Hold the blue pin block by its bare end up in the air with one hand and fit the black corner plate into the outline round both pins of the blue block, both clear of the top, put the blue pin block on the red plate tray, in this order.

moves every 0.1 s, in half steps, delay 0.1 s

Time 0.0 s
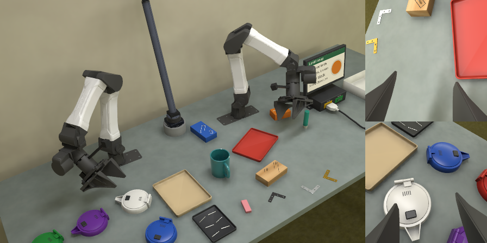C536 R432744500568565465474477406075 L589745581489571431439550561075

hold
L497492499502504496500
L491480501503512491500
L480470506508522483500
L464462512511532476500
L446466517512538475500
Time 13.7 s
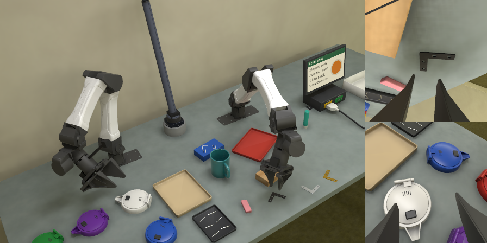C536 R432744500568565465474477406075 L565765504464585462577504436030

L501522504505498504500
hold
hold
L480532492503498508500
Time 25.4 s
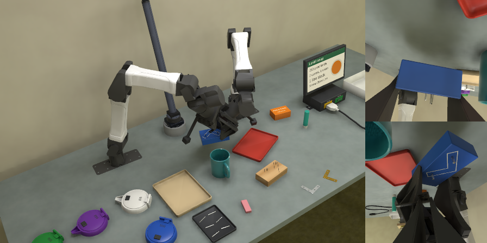C536 R511735558538575554421496561011 L520752572424564495514509401062

R486514548
hold
hold
hold
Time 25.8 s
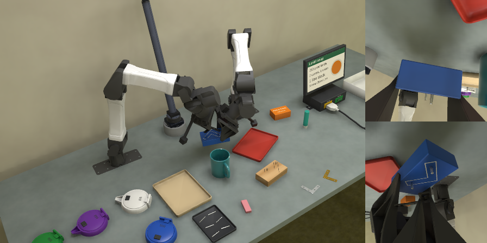C536 R507739565534575556418495556011 L520753572424564495514508401062

R500498514506496494500
R499502517506496491500
R497506514508496487500
R499506510511496483500
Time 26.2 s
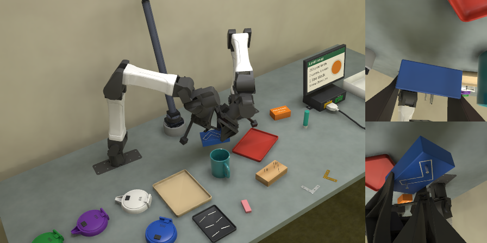C536 R507740566535574558417495555011 L520753571424564494514507401062

R499506510512496482500
R499508510511496483500
R499512513509498489500
R498516516
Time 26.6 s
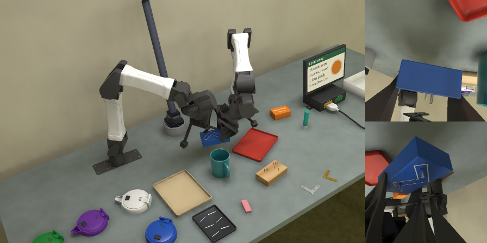C536 R507742568539568563416498554011 L520753571424564494514507401062

R498520511503498498500
R498520508
R500512507503498501500
hold
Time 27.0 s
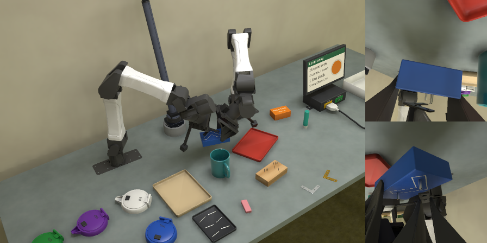C536 R507746569539566564415499553011 L520753571424564494514507401062

hold
R503504501501500497500 L494490487494500506500
R505502497498500497500 L493490486
R505502497495498496500
R507500496 L494488487494498506500
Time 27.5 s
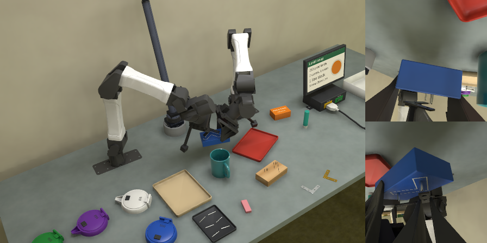C536 R507746569540566564415499553011 L520753571424564494514507401062

R507500496 L494488487
R506500498498500497500
R506500498
hold
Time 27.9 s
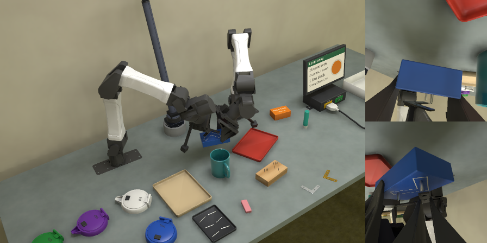C536 R507746569540566563415501553011 L520753571424564494514507401062

R503500498
hold
R502500499497500499500
R502502496
R501502494494500499500
R501502494
hold
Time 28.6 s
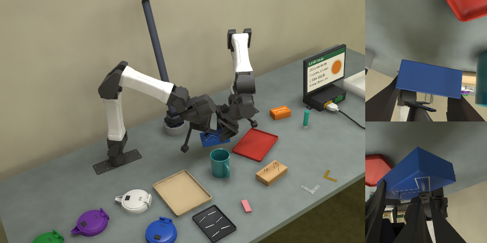C536 R508746568541567562415502553011 L520753571424564494514507401062

hold
R499500498498500501500
R501500497498502501500
R499500498499502503500
R501500497499504503500
hold
R501500497
hold
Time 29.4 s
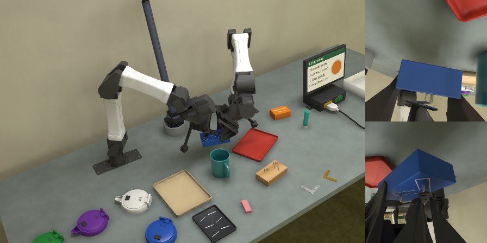C536 R507746568540567562416501554011 L520753571424564494514507401062

hold
R500504500
R500508500499500503500
R501512497501500504500
R502514499
R500516500502500506500
R502516499
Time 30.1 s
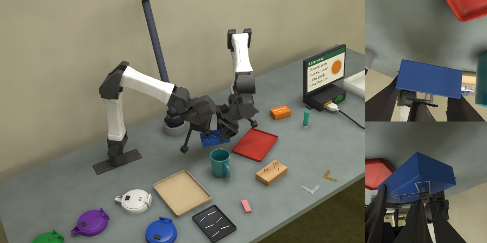C536 R507748568540568562416500554011 L520753571424564494514507401062

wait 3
R500508500
hold
R500512500501500504500
R500516500
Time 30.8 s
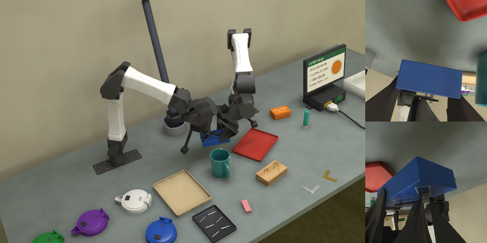C536 R507749568539568562416499554011 L520753570424564493514507401062

R500516500502500506500
R500514500
R500512500
hold
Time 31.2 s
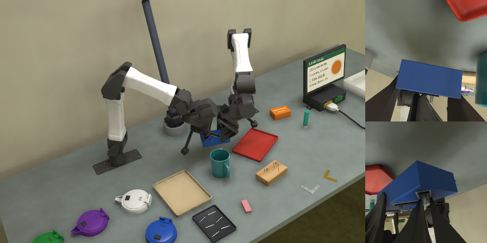C536 R508750568538568562416497554011 L520753570424564493514507401062

hold
R500512500501502504510
R500512500501500504508
R499512498
hold
R495494496501500502500
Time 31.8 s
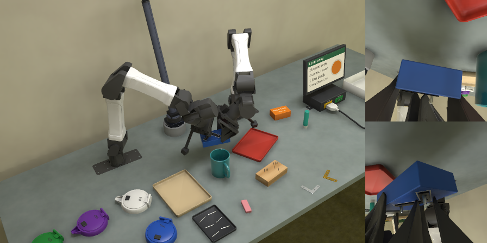C536 R508750568538568562416497554019 L520753571424564494514507401062

R491462487501500497500
R486432478
R482406469
R483400468
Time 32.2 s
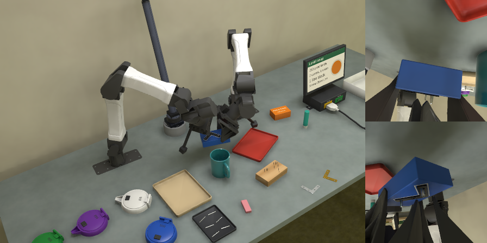C536 R506746565537569562416496554019 L520753571424564493514507401062

R486412471500500493500
R489436481 L496486491494494506500
L502486489493488507500
L516484492490478507500
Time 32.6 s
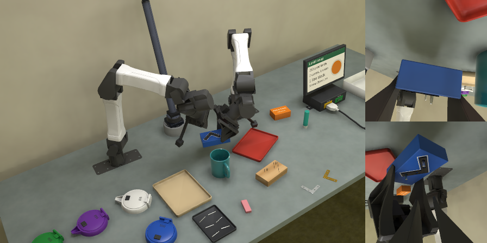C536 R503734561538569562416497554019 L520753570424564492516507401062

L534484501489468509500
R500482500 L549484508489462509500
L560488511489458509500
L564490513491458508500
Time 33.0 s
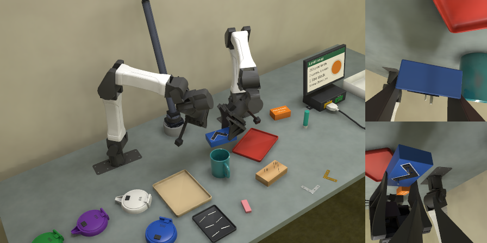C536 R503734561538569562416497554019 L528752571426563476533504406062

L568492515491458508500
L570492518491458508500
L573494519491458508500
L575496519491460508500
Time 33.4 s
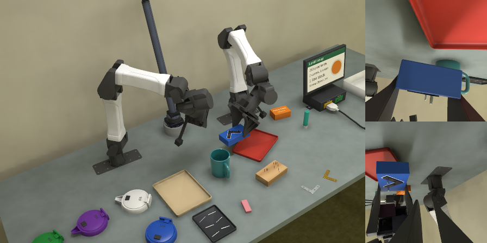C536 R503734561538569562416497555019 L541753574434562457557503418062

L576500517488460508500
L573506516487462506500
L566516516490464507500
L552522513491472508500
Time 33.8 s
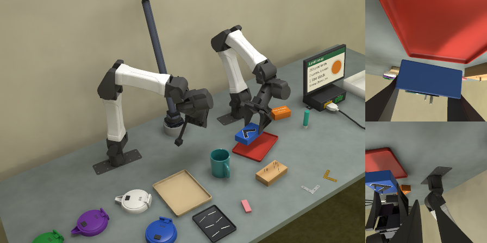C536 R503734561538569562416497555019 L555755577446560440575502434062

L536526507493480507500
L520522501492490506500
hold
L502500492
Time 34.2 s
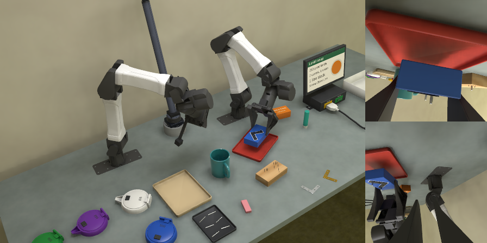C536 R503734561538569562416497555019 L561761580453559435582504444062

hold
hold
L493500486495500503500
L491508479497500502500
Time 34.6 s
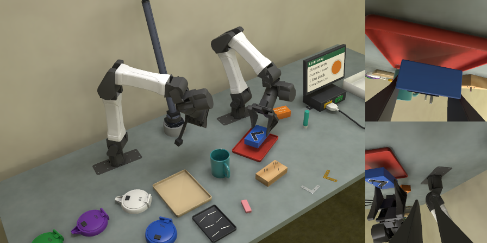C536 R503734561538569562416497555019 L562761580453559435582503443062

L490516478498500501500
L489520481498502501500
L491518487
L495516489
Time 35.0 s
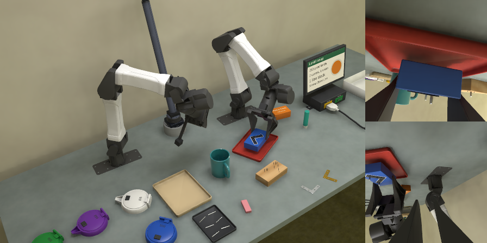C536 R503734561538569562416497555019 L560765578453560435582504443062

L496512491
L499508491
L499506496498500501500
L499506498501500502500
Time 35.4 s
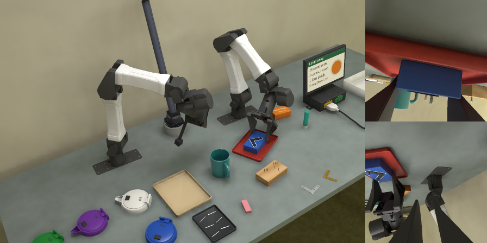C536 R503734561538569562416497555019 L560767578452560435582504443062

L497506499501500502500
L498506501501500502500
hold
L497506502502500503513
hold
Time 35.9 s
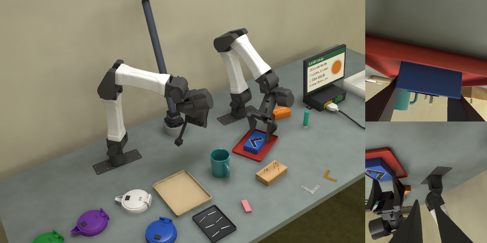C536 R503734561538569562416497555019 L560768578453560436583505444064

hold
hold
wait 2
L508474504499500498500
L517444508497502499500
